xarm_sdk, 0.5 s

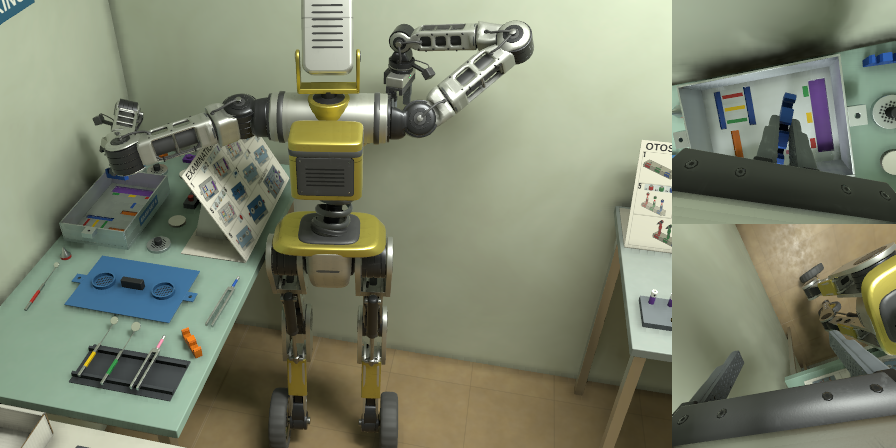R 249 -180 1133, 0 0 -100, -94 34 0, 110. L 196 642 949, 1 34 -94, 84 -52 -18, 13. Base. Camera -1548 -123 2105, 79 6 -61, 6 -100 -1
right.set_servo_cartesian([249.3, -180.4, 1133.5, 179.9, -0.1, -109.8])
right.set_gripper_position(850)
left.set_servo_cartesian([196.1, 641.6, 949.2, -169.2, -16.7, 55.2])
left.set_gripper_position(102)
base.move(0.0, 0.0, 0.0)

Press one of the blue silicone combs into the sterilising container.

right.set_servo_cartesian([249.1, -180.7, 1133.4, 180.0, -0.1, -109.8])
left.set_servo_cartesian([123.0, 693.4, 894.3, -171.3, -31.0, 74.5])
left.set_gripper_position(2)
base.move(0.1, 0.0, 0.0)
